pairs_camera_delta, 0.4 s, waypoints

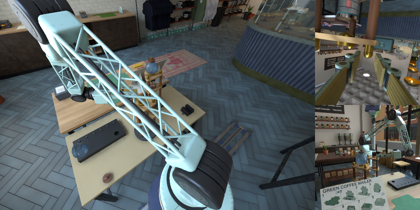R -163 -82 793, 99 -3 14, -11 -75 65, 38. Base. Camera 1661, 0 -66 -75

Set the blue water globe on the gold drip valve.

position x=-25 y=-3 z=-29 rotation rx=-0.1 ry=+0.1 rz=-0.1 grip=+10 | base forward=+0 left=+0 turn_left=+0.0
